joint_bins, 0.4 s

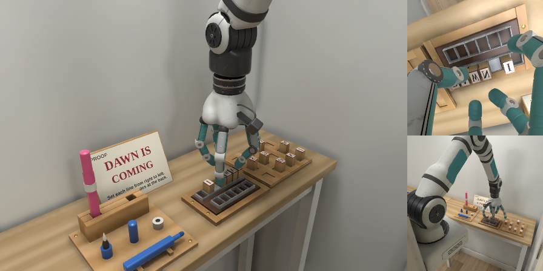R joints -5 46 101 -3 32 -22, 596 45 79, 1 -2 -100, 87 50 0, 37, tips 0 -26 146, 67 -22 146, 15 21 147, -15 21 147, -85 -28 146. Torso joints 767. Base. Camera 118 361 420, 78 -43 -45, -47 -88 1

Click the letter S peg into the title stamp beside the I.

141 130 124 123 129 115 59 128 128 128 117 131 128 128 128 128 128 128 128 128 128 128 128 128 128 128
